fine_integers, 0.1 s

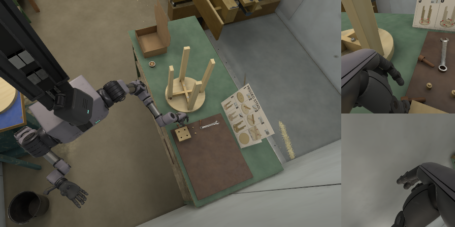R 310 -285 1244, 53 17 83, 81 18 -56, 96, tips 15 -12 123, 26 105 124, 5 106 125, -16 106 122, -40 102 103. L 332 578 916, 46 10 -88, 32 -95 6, 15, tips 15 -25 124, 22 -67 125, 5 -44 74, -11 -40 66, -27 -38 60. Base. Camera 621 47 2409, -26 30 -92, 67 74 5
30989,-28471,124401,-5321,3585,-12925,9600,1508,-1208,12306,2592,10543,12443,500,10634,12532,-1610,10621,12173,-3973,10205,10317,33177,57839,91624,-29837,-5059,-7555,1529,1517,-2522,12445,2229,-6731,12531,500,-4370,7447,-1131,-4018,6620,-2705,-3764,5960,0,0,0

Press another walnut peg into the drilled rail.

30990,-28474,124422,-5324,3587,-12923,9600,1499,-1201,12307,2591,10539,12445,500,10631,12533,-1610,10615,12175,-3972,10200,10320,32870,58040,90849,-29865,-4924,-7637,1566,1508,-2515,12443,2211,-6749,12535,500,-4438,7432,-1133,-4018,6630,-2705,-3762,5909,2,-1,1
